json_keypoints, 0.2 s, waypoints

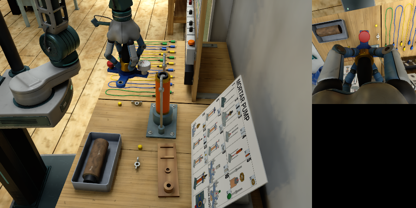R 441 -18 300, -1 0 -100, 87 50 -1, 45, tips 0 -30 156, 31 0 157, 0 33 157, -32 0 157. Base. Camera 542 -793 794, 0 74 -67, 100 -1 -1
{"arm": {"points": [442.2, -17.6, 420.3, 413.4, -34.2, 300.5, 469.5, -1.8, 300.1], "thumb": [0.0, -30.3, 156.3], "index": [31.4, 0.0, 157.3], "middle": [0.0, 33.5, 157.4], "ring": [-32.0, 0.0, 157.3]}, "base": [0.0, 0.0, 0.000]}

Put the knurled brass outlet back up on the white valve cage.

{"arm": {"points": [480.4, -18.7, 454.2, 460.1, -33.3, 334.2, 501.3, -4.9, 334.2], "thumb": [0.0, -1.2, 141.3], "index": [-13.6, 1.0, 127.4], "middle": [0.0, -13.5, 126.4], "ring": [13.0, 1.0, 127.3]}, "base": [-0.1, 0.0, 0.000]}
